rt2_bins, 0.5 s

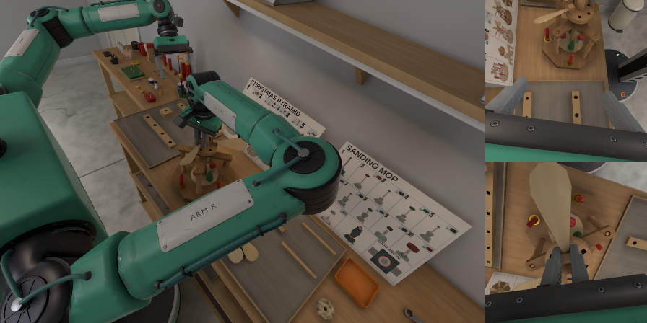R 487 7 244, -2 3 -100, -43 90 4, 13. L 579 285 328, -11 -61 -79, -99 17 1, 110. Base. Camera 181 -432 773, 52 42 -74, 74 -65 14

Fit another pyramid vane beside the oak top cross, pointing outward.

0 128 128 115 128 128 128 255 128 128 128 128 128 128 0 128 128 128
